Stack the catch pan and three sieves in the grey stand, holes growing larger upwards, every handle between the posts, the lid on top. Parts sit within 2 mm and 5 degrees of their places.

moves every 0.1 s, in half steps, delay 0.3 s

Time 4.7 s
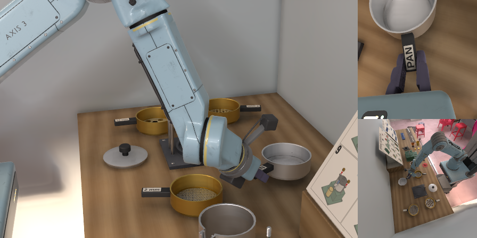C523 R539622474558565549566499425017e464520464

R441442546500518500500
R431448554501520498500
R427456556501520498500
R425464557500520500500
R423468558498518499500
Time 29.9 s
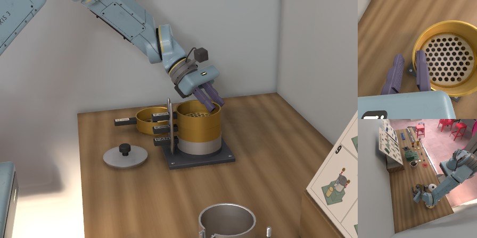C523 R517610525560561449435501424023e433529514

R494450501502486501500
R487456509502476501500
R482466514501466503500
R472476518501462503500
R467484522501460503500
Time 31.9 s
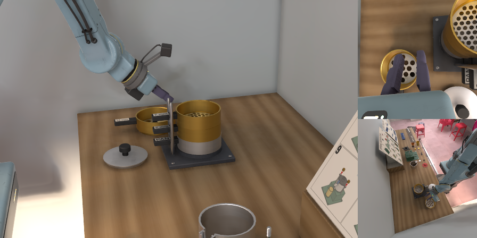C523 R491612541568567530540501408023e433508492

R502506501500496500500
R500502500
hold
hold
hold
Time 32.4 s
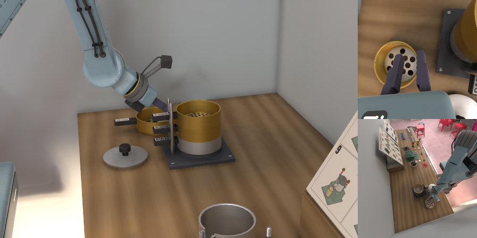C523 R490617541565567537549501413023e439510490

R501512498e518510497
R503526499499500497500e534522495
R502538501e543532499
R499542502e545536500
R500534500e537532497
R500524500501500498477e527524495
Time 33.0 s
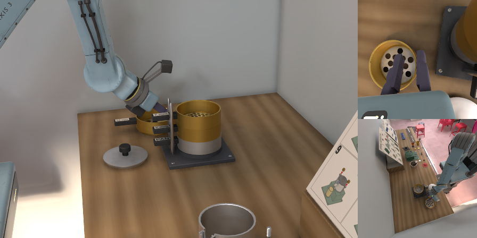C523 R490622541565566536548500413023e445515489

R497510505e517514496
R496504507e508506498
Re503502499
hold
hold
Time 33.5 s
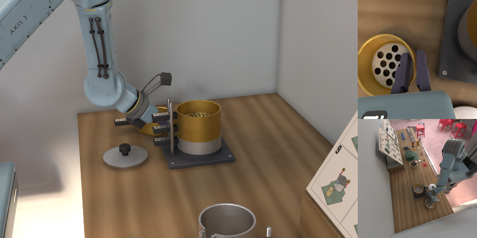C523 R490627542566566537548500413005e452520489

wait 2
R499488502e504492486
R499470502e503482473
R502440501e481458467
R503416499
R509400489
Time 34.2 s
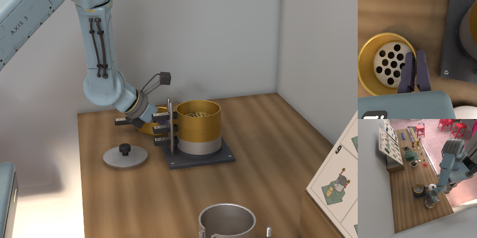C523 R490626542566566536548500413005e452519486

R517398477
R532408461
R544420445500498500500
R555438431
R560454422
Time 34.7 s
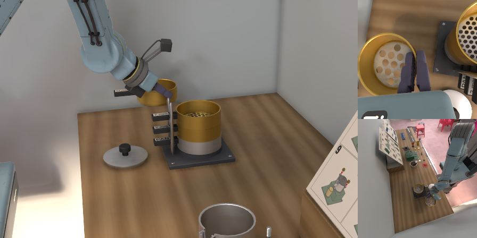C523 R492602539566566537549500413005e439502474

R565474418
R564490417
R554510428
R542524444502500501500
R525526468
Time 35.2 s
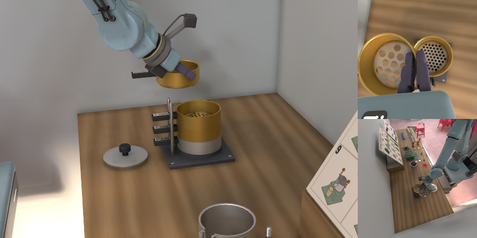C523 R508589519566566537549499413005e438496457

R511522486
R501512498
hold
hold
R500508500502496501500
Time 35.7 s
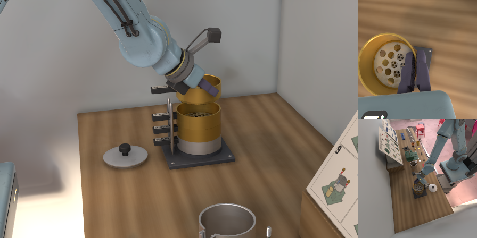C523 R516595508566566537549500413005e446500450

R500520500502494501500
R500526500502496501500
R499526502
R500522500
R499516497
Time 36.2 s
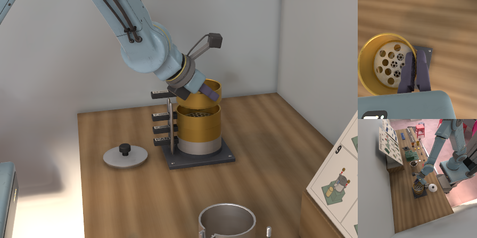C523 R517598508564566539552500414005e450503447

R499508497
R500502500
hold
hold
R500502500500500500517
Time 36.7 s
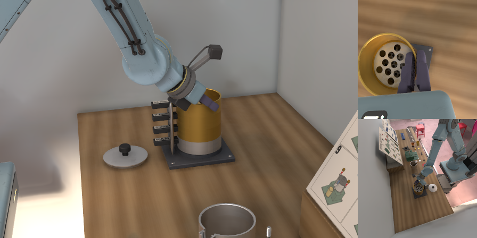C523 R516602508564566539552501415005e453505447

hold
hold
hold
hold
hold
hold
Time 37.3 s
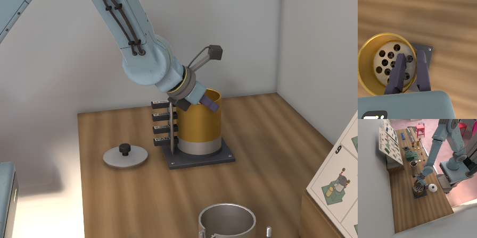C523 R516602508564566539552501415023e453505447

hold
R501486498
R502472497
R496460491500496500500
R492456483500492500521
R481466467500486500500
R468480454499480502500
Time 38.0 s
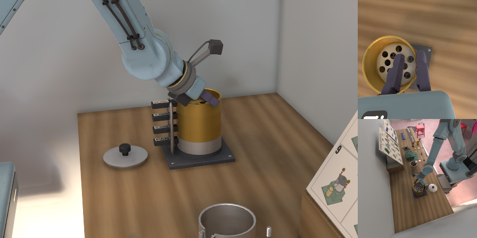C523 R516597507564566540553501415023e449502446

R460492447499476502500e485494415
R449502449500474500500e489504408
R443512452502472501500e492512403
R430522461502470501500e497520406
R414534479500466500500e507528417
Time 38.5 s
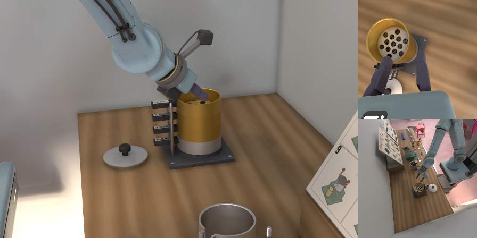C523 R507592496555567550567500426044e443499427

R407546506500464500500e523534444
R412552535500464500500
R422554557499464502500
R434554572499466502500
R448552571499468502500
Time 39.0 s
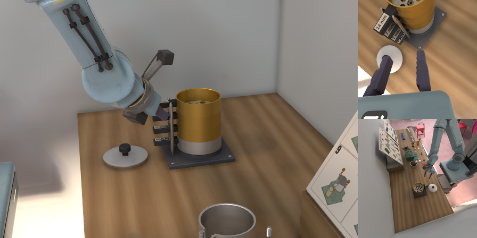C523 R485602493537567565587500450044e447506411

R461546563499472502500
R474538545500478500500
R485528528500486500500
R494518513
R498508503500498500500
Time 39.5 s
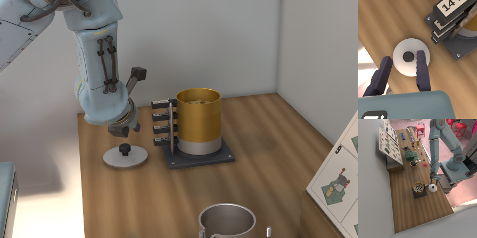C523 R472616510518568571597500476044e464518422

R500502500
hold
hold
R500512500
R500526500
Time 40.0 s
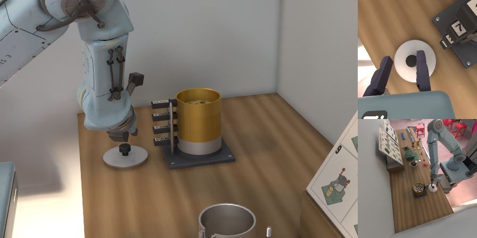C523 R471618512516568572598500479044e466520423

R502538501e523526517
R500542500e526530519
R500534500e521528511
R500522500500500500460e516520505
R496510500498500499460e506508506
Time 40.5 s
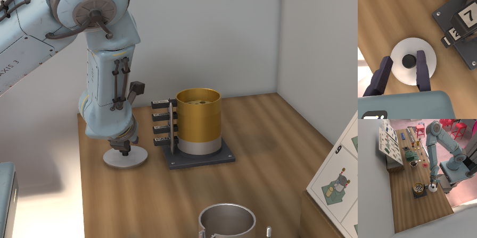C523 R472625512516568572598500479044e471526426

R490504501498500499460e502500508
R492500502500500500464e500498504
hold
hold
hold
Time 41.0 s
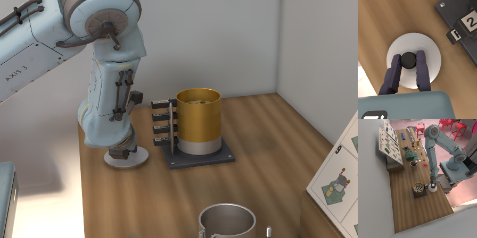C523 R470629512516568572598499479025e473528428

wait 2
R500490500
R500476500
R500456500
R500438500
R500416500
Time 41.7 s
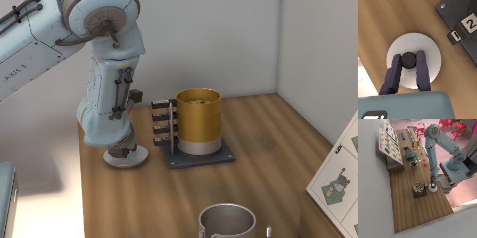C523 R470626512516568572598500479025e471526427

R500402500
R500396500
R504396500501502498500
R518400502501514498500
R536406503500526500500
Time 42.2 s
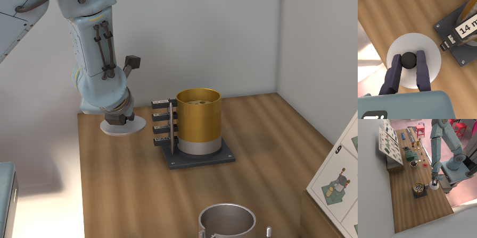C523 R470603512516568571598500479025e454509420

R562424506500532500500
R585446511500534500500
R600470513500534500500
R601490511501534498500
R598512509501534498500
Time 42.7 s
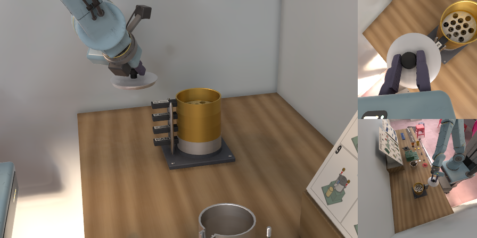C523 R483580513532568566590500457025e436495424

R591526510500534500500
R570532508498530499500
R550536503498524499500e525516554
R529534499498518499500
R515528498500510500500
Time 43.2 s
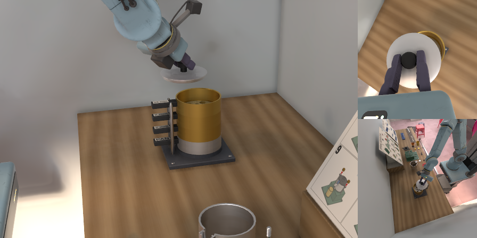C523 R507583517550568554573500432025e440496443

R502516501500504500500
R501508498
hold
hold
R500510500
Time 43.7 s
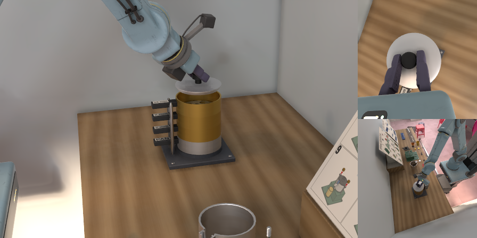C523 R511589517555568549567500426025e444498448

R497518501501500498500
R500522500
R500520500
R500518500
R498514499
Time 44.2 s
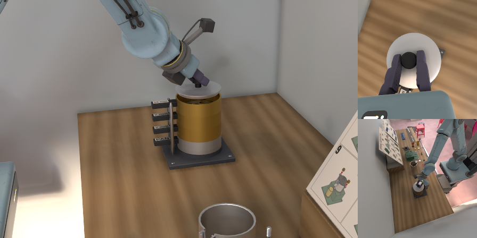C523 R511592517555567549567500426025e446500447

hold
R499502502
hold
hold
R500502500500500500519
hold
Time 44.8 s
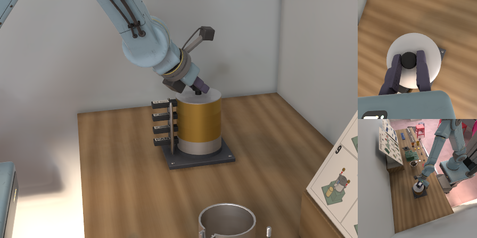C523 R511595517555567549567500426025e449502447

hold
hold
hold
hold
R501488498
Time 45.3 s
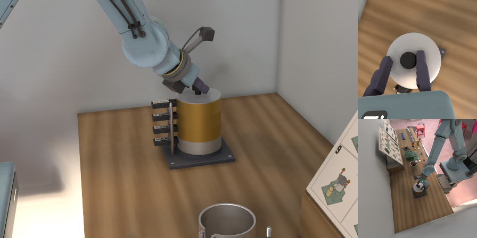C523 R511595517555567549567500426044e449502447

R502474497500500500528
R499450494
R492434490
R476424478
R465428466
R461446464
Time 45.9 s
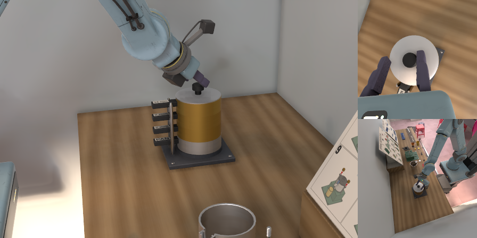C523 R511588516555567549567500426059e441497446

R465464469
R474478477
R482488484
R493496493
hold
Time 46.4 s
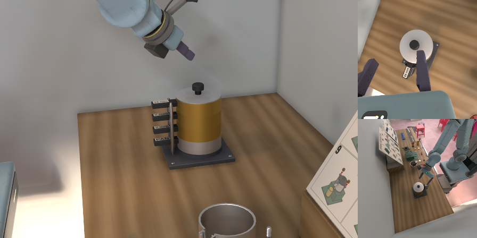C523 R502572508555567549567500426072e425488439

hold
hold
hold
hold
hold
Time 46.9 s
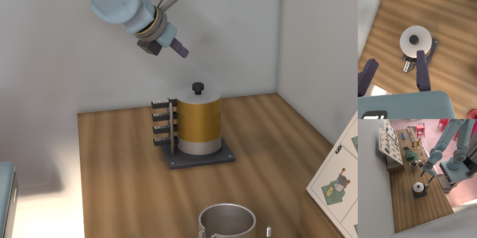C523 R501571506555567549567500426072e424488438

hold
hold
hold
hold
hold
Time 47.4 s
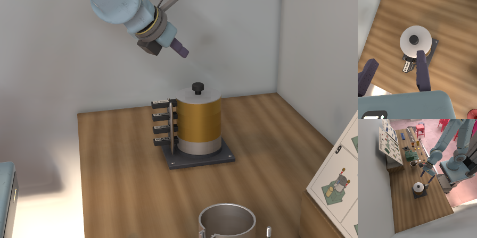C523 R501571506555567549567500426072e424488438

done
